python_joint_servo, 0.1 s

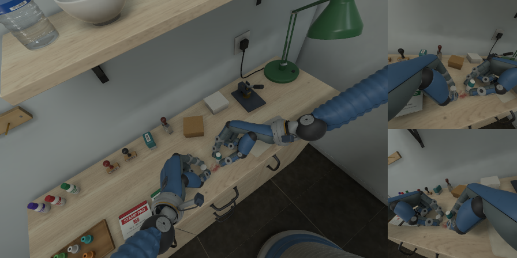R joints 73 30 69 99 -4 27 -29, 668 92 836, 0 77 -64, 100 0 0, 6, tips 27 52 198, 29 95 200, 11 72 101, -19 69 90. L joints 94 48 43 103 -28 14 -6, 675 175 827, 0 -64 -76, -100 0 0, 6, tips 27 -51 197, 29 -94 200, 11 -72 101, -19 -69 90. Torso joints 326. Camera 432 257 1485, 52 -20 -83, -54 -83 -14
right.servo_j([1.270, 0.531, 1.208, 1.726, -0.070, 0.478, -0.514])
right.gripper.move(0.006)
right.move_thumb(0.027, 0.052, 0.198)
right.move_index(0.029, 0.095, 0.200)
right.move_middle(0.011, 0.072, 0.101)
right.move_ring(-0.019, 0.069, 0.090)
left.servo_j([1.635, 0.836, 0.754, 1.799, -0.485, 0.253, -0.105])
left.gripper.move(0.006)
left.move_thumb(0.027, -0.051, 0.197)
left.move_index(0.029, -0.094, 0.200)
left.move_middle(0.011, -0.072, 0.101)
left.move_ring(-0.019, -0.069, 0.090)
torso.move(0.326)

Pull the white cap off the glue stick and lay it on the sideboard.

right.servo_j([1.288, 0.533, 1.202, 1.737, -0.031, 0.481, -0.502])
right.gripper.move(0.000)
right.move_thumb(0.029, 0.072, 0.192)
right.move_index(0.032, 0.075, 0.193)
right.move_ring(-0.019, 0.069, 0.089)
left.servo_j([1.635, 0.835, 0.752, 1.800, -0.485, 0.254, -0.105])
left.gripper.move(0.005)
left.move_thumb(0.027, -0.050, 0.197)
left.move_index(0.029, -0.095, 0.200)
